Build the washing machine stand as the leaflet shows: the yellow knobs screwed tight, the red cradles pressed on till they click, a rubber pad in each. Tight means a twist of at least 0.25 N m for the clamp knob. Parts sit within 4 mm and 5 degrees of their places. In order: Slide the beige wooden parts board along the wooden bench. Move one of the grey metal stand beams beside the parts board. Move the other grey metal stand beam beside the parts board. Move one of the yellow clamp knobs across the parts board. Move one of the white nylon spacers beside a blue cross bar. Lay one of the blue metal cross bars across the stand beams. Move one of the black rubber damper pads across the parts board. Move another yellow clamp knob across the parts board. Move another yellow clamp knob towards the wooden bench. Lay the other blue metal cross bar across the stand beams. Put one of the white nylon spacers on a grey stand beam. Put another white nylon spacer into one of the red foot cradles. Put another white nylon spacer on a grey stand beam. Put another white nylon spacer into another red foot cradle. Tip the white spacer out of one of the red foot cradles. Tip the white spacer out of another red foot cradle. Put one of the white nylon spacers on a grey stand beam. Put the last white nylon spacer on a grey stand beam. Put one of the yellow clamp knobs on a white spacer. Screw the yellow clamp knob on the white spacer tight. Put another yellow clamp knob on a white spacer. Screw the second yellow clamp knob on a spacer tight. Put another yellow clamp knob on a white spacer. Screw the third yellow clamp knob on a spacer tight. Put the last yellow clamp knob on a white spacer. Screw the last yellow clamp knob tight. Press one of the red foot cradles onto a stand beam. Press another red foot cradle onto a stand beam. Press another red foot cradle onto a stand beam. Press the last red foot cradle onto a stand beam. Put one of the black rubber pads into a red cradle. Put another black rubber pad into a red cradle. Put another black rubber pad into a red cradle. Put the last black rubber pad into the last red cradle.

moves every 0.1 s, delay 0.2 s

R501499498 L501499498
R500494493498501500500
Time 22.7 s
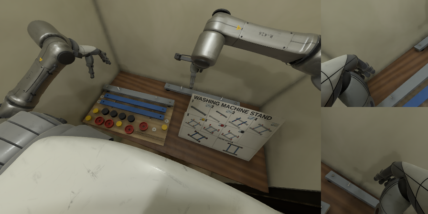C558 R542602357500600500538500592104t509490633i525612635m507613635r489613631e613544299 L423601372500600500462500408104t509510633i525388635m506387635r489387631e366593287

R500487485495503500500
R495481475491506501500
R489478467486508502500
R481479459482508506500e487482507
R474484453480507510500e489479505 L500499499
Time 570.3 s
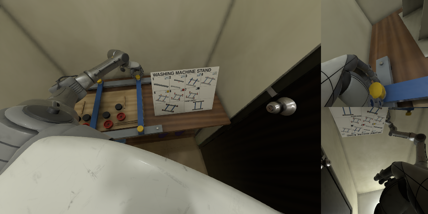C558 R571632212550418528441491580104t509490633i525612635m507613635r489613631e533604137 L456660420498600500409498459027t515471633i526427635m506429635r490456567e403596332

L500498498500501500500t502471490i498515495m500514494r500499497
Lt501475492i498514496m500513495r500499497
L501498498500500500500t501478493i498513496m499512495
Lt501479494i498512497m499511496r499499499
Lt501482496i499510498m500509497
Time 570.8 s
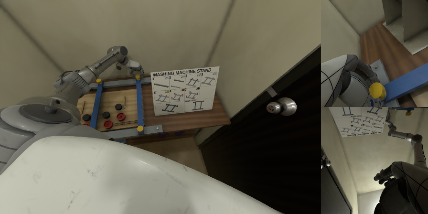C558 R571632212550418528441491580104t509490633i525612635m507613635r489613631e533604137 L456660420500600500403500474028t515471634i526427635m507428635r489455562e406594335

L501498498500499500500t500492499i500504499m500504499r500499500
L501498498500498500500t500499500i500500499m501500500r501501500
L500498498500498500500t500500499i500499500m500499500
L500498498500496500500t500500499
L500499498500480501500t500500499i500499500m500499499
L500500498500461501500t500502500i500498500m500498500e486525472
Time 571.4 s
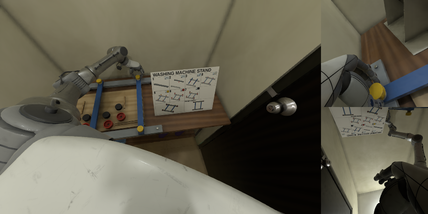C558 R571632212550418528441491580104t509490633i525612635m507613635r489613631e533604137 L456660420500600500404500472031t515474634i526426635m507427636r490455561e405594335

L501499498501448500500t499504500i499495500m500496500e493539464
L501498498502443500500t499504500m500496500
L502498499502441500500t500502500i500498500
L502499500502441500500i500501500m500500499r500500501
L502499500502457501500m500501500r500501505
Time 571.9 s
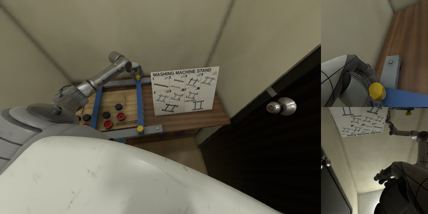C558 R571632212549418528441491580104t509490633i525612635m507613635r489613631e533604137 L456660420499600498442498418040t514477634i525421636m507422636r490455561e402607323

L502499499502480501500t500499500r500501507
Lr500501506
L499499499500500501500r500500505
L500499499500500501500t500499501
Lr500500503
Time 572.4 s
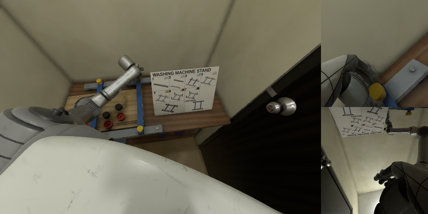C558 R571632212550418528441491580104t509490633i525612635m507613635r489613631e532604137 L456660420501600500498500400039t514477634i525422636m507422635r490457567e412619318

L501499499
Lt500499500i500501500m500501500
L500498499500501500500t501496500i500505500m500504500
L500499499500502500500t501494500i500505500m500505500
L500499499500502500500i500506500m500505500
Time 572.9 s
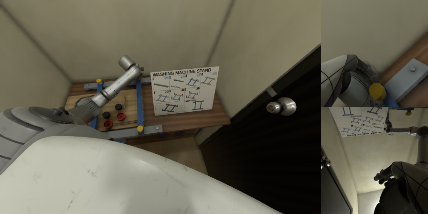C558 R571632212550418528441491580104t509490633i525612635m507613635r489613631e533604137 L456660420500600500498500400038t514476634i525422636m507423635r490457571e413618318

L500499499500503500500t500497499i500502499m500501499
L501499499500518500500t502480494i499510497m500508496r499500498
L501500499500540500500t504466488i498516495m499515494r500500497
L500499499500553500500t505459482i498520493m499519492r500500497
L499498499499557499500t505459482m499519492r500500497e476457524
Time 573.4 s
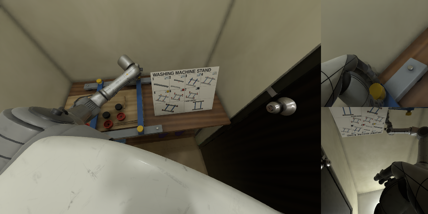C558 R571632212550418528441491580104t509490633i525612635m507613635r489613631e533604137 L456660420500600500487499401030t515473634i526427635m507426635r490457571e410617319

L499499500499556499500t505459482i497520493m500520492r500500497
L500499500499555499500t504461483r500500497
L500498500500544499500t503465486i497517495m500518494r500500497
L501497500500524498500t503467487i497516495m499516494r500499497
Lt503470489i498514496m499515495r500499497
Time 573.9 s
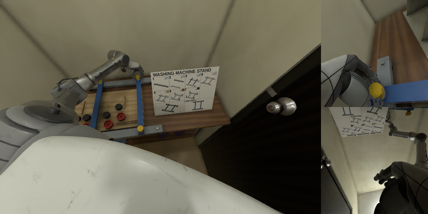C558 R571632213549418528441491580104t509490633i525612635m507613635r489613631e533604137 L456660420498600500411498454027t515471634i526428635m507427634r489457566e402598331

Lt502472490i498514496m500514495r500499497
Lt502474491i498513496m500513495r500499498
L501498500t501486497i499507499m500507498r500499500
L501498500500498501500t500499500i499500500m499500500r500501502
Lt500500499i500499500
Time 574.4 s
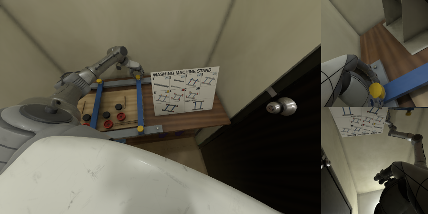C558 R571632212549418528441491580104t509490633i525612635m507613635r489613631e533604137 L457660420500600500404500474028t515471634i526428635m506426635r489455561e406595335

L500498499500497500500t500499500m500499500
L500499500500486500500t500499500i500499500m500499500
L500499499500466501500t500499500i500499500m500499500e483516477
L501499498501451501500t500503500i500496500m500496500e489533466
L501498497502444500500t500503499i499497499m500497499
